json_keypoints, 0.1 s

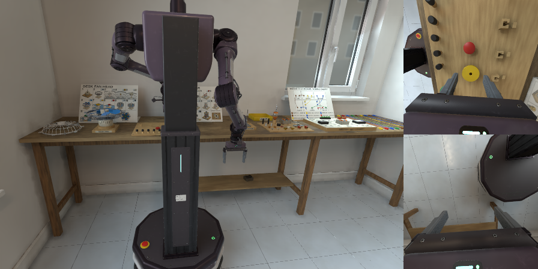R 118 -337 641, 0 0 -100, 0 100 0, 110. L 412 56 814, 0 0 -100, 100 -6 0, 59. Base. Camera -987 46 1184, 94 -15 -31, -15 -99 3
{"right": {"points": [118.7, -337.2, 761.4, 118.5, -402.1, 641.4, 118.4, -272.1, 641.5]}, "left": {"points": [412.0, 56.5, 933.9, 451.0, 54.0, 813.8, 372.4, 58.8, 814.0]}, "base": [0.0, 0.0, 0.000]}

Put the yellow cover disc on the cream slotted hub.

{"right": {"points": [118.8, -336.8, 761.4, 118.5, -401.9, 641.4, 118.5, -271.9, 641.4]}, "left": {"points": [412.7, 51.8, 926.1, 451.8, 50.3, 806.0, 373.1, 53.2, 806.2]}}
